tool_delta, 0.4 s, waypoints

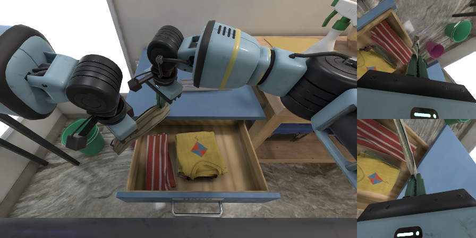R -61 349 342, -16 98 14, -73 -22 65, 3. L -166 348 215, -16 98 14, -74 -21 64, 3. Base. Head 0 52. Camera 570, 0 79 62, 100 0 0

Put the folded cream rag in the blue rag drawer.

R517509504503503473501 L516473496504506473503 B500500500
